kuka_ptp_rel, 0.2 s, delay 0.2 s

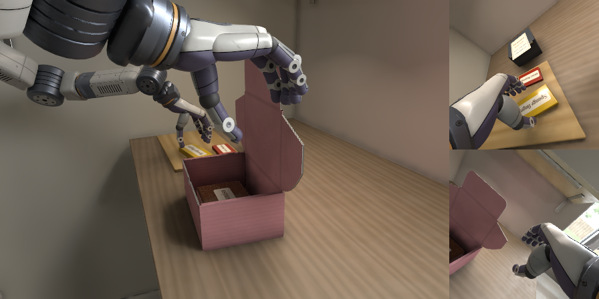R joints 91 66 -99 103 43 -24 50, 662 -277 1089, 45 15 -88, 83 28 47, 60, tips 15 9 124, 21 84 126, 4 84 125, -12 85 122, -27 87 109. L joints 41 37 -42 82 25 -69 47, 659 301 875, 0 0 -100, -96 -28 0, 67, tips 15 -6 124, 21 -87 125, 4 -88 125, -13 -88 121, -27 -88 109. Torso joints 757. Base. Camera 538 -648 1181, 21 92 -33, 97 -23 -4

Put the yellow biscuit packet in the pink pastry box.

L: PTP_REL {A1 -0.45, A2 -0.38, A3 -0.12, A4 -0.92, A5 -0.48, A6 1.04, A7 0.09}
L: GRIP(66.7)
